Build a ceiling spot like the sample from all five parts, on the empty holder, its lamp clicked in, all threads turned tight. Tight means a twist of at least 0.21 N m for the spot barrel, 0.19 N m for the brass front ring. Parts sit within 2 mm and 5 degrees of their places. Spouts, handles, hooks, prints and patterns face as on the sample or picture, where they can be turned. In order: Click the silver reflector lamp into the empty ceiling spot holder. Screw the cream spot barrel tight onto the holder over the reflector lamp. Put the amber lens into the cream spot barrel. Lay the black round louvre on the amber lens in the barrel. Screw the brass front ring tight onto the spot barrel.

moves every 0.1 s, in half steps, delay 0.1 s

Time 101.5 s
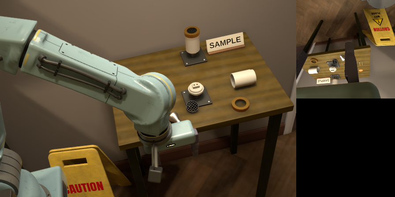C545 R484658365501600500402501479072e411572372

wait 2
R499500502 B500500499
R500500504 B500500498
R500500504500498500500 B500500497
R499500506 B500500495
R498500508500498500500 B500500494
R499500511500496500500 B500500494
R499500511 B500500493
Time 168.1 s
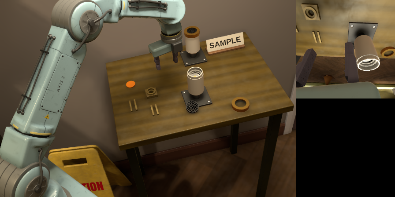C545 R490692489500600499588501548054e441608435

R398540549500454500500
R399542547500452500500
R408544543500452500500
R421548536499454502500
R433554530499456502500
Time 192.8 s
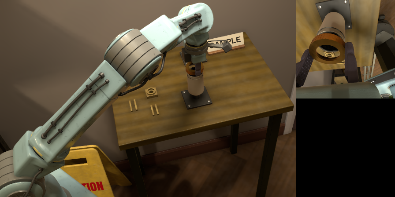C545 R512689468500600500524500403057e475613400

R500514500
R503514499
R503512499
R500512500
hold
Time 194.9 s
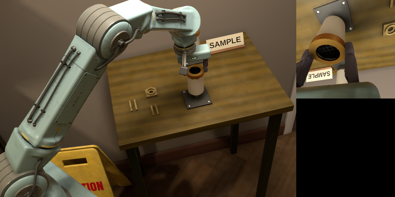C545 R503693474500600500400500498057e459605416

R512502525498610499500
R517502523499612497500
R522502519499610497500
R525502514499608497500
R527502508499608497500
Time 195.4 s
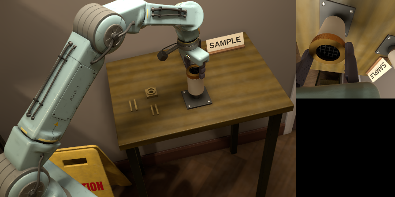C545 R506693481499600501448499585057e455610426

R530502503497608496500
R530502499496610498500
R530502491498610499500
R528502486498608499500
R526502482496610498500
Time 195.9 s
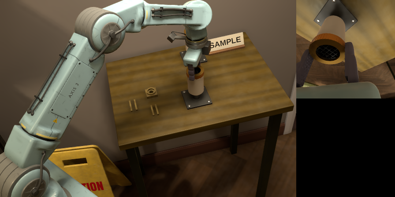C545 R513694481500600501545499589057e453615433

R522502478498610499500
R516500475498608499500
R511500472498608499500
R507500470498608499500
R500500470500610500500
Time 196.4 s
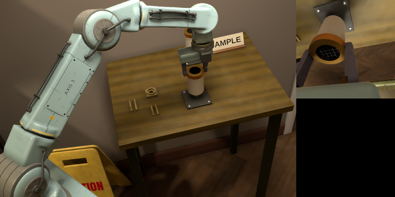C545 R517694475500600500600500506057e450618437

R495500472498608499500
R489500474498608499500
R486500476499610497500
R485498482499596497500
R486498488498574499500
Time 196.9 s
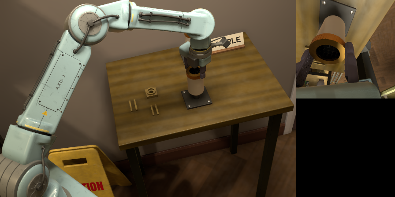C545 R514694469500600501558500419057e442618442

R493498492498544499500
R498498495498518499500
hold
hold
R500500500500500500500
hold
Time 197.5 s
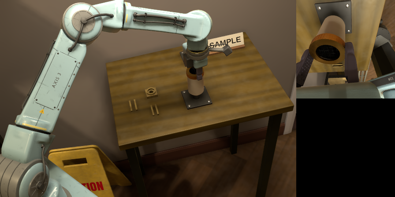C545 R512694468500600500533501406057e438619445

hold
hold
R500500500500500500500
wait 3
R500500500500500500513
hold
hold
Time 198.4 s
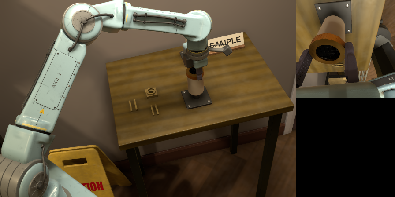C545 R512694468500600501533501406064e438619445

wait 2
R502500496
R506500489498498499500
R510500490498482499500
R513502501500458500500
R519500511500428500500
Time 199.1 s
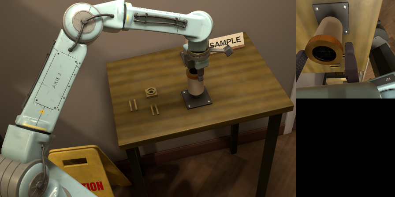C545 R514694467500600500542500409070e440618444

R522500519499402502500
R520500525499392502500
R518502530501386503500
R509500533502386501500
R502500533500388500500
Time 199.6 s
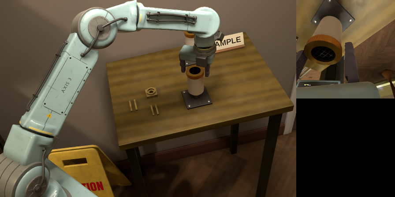C545 R518694472500600500596500471070e449619439

R494500536500384500500
R487502532499386502500
R480500528499386502500
R476500523499388502500
R471500519499388502500
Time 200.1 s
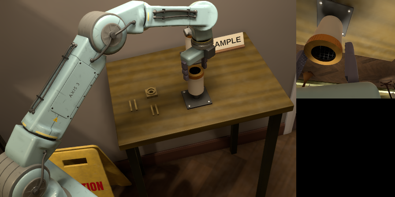C545 R516694481500600500571500571070e453619435

R468500512502384501500
R466500504502386501500
R466500495499386502500
R466500491499388502500
R470500484500386500500
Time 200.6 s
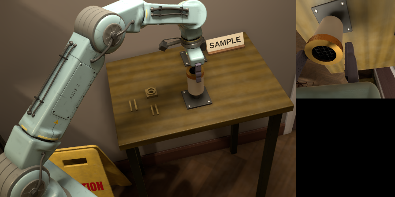C545 R508694483500600500473500596070e454613430

R476500478500388500500
R479500472499386502500
R486500467499386502500
R494500465501384503500
R500500466501386503500
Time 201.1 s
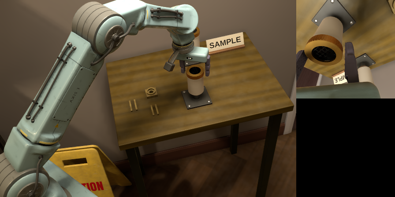C545 R502694476500600500402500522070e456606420

R508500468500390500500
R511500472500396500500
R518500476502396501500
R523500479501398503500
R528500483499398502500
